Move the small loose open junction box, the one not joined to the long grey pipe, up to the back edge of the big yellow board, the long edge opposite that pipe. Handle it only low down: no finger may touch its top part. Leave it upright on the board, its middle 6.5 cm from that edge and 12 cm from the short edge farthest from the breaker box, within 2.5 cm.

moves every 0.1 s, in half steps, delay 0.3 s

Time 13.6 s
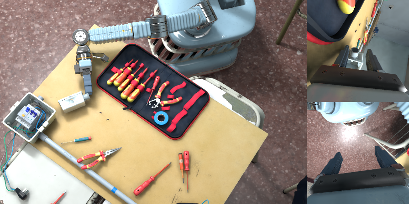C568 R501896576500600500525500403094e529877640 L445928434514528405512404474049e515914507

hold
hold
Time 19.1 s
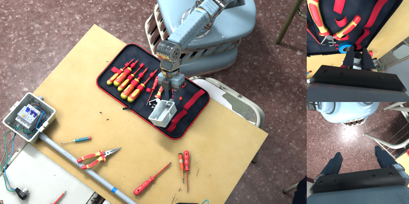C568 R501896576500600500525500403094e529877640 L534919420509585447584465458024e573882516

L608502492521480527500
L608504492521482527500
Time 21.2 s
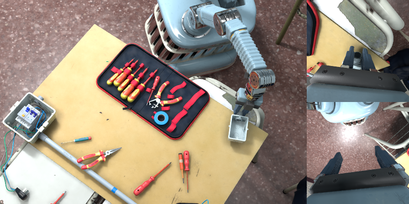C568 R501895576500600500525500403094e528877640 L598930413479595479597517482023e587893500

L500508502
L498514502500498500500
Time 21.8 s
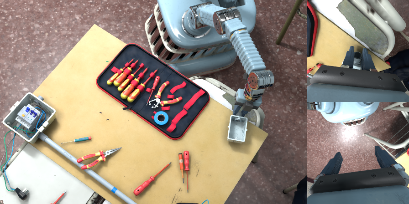C568 R501895576500600500525500403094e528877640 L597933414480596479597517483023e586892501

hold
hold
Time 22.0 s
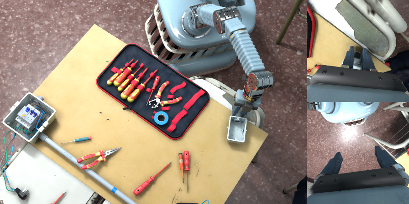C568 R501895576500600500525500403094e528877640 L597935414479595478597517483023e586892502

L500500502502500500530
hold
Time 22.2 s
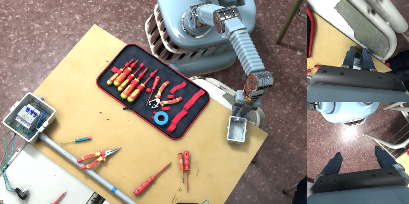C568 R501895576500600500525500403094e528877640 L597935414479595478597517483023e586892502

L500498502
hold
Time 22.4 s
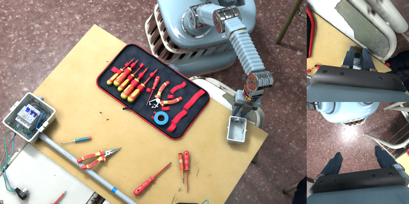C568 R501896576500600500525500403094e528877640 L597935414479595478597517483024e586892502

hold
hold
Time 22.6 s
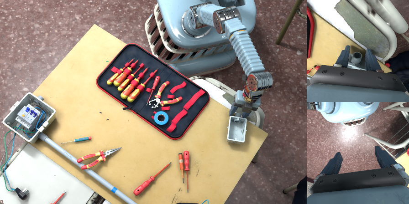C568 R501896576500600500525500403094e528877640 L597936414479596479597517484052e586892502

L502494502
L503484504
L506472509
L512458518
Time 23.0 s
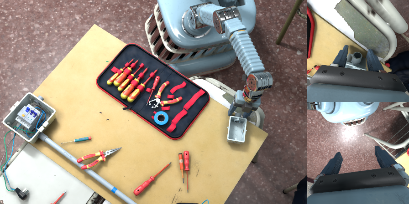C568 R501896576500600500525500403094e528877640 L597936414480596479597517484053e586892502

L515450528
L518448539
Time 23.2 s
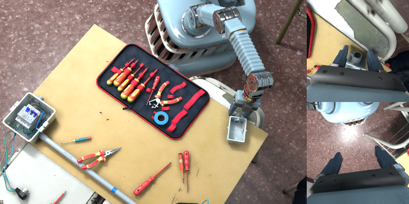C568 R501896576500600500525500403094e528877640 L597935414479596479597517483053e586892502

L517452550
L515462546
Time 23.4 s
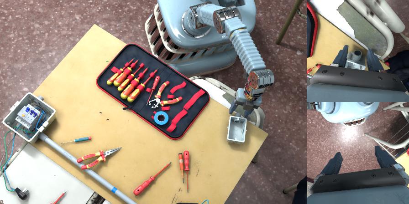C568 R501896576500600500525500403094e528877640 L598931415479596479597517484053e586892502

L511474535
L506486519
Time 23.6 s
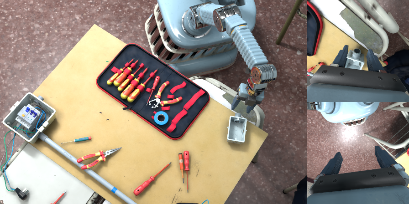C568 R501895576500600500525500403094e528877640 L600927418480596479597517484053e586890504

hold
hold
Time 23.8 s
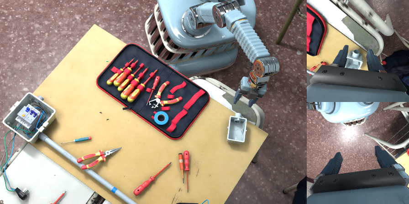C568 R501895577500600500525500403094e528877640 L601923423480596479597517484053e586888508

hold
hold
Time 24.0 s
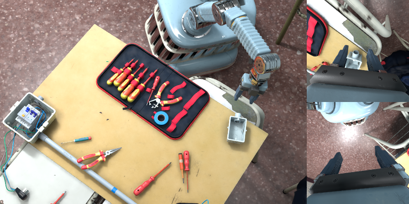C568 R501895576500600500525500403094e528877640 L602921425479596479597517483053e585887509

hold
hold
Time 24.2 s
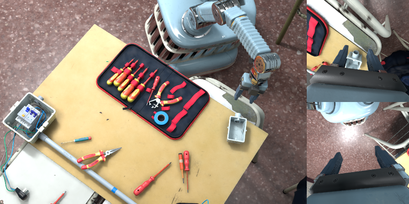C568 R501896576500600500525500403094e528877640 L602921425479596479597517483053e585887509

hold
hold
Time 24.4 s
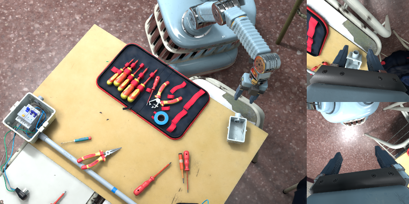C568 R501895576500600500525500403094e528877640 L602921425479596479597517484053e585887509

hold
hold
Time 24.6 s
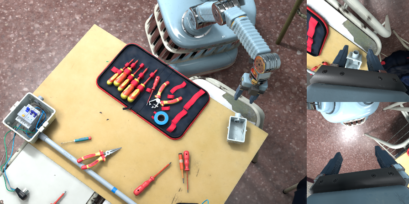C568 R501895576500600500525500403094e528877640 L602921425479596479597517484053e585887509

hold
hold
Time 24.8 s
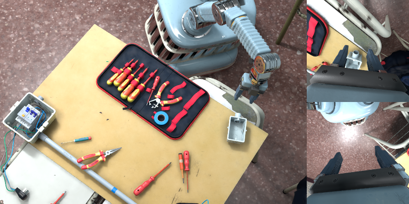C568 R501895576500600500525500403094e528877640 L602921425479596479597517484053e585887509

done
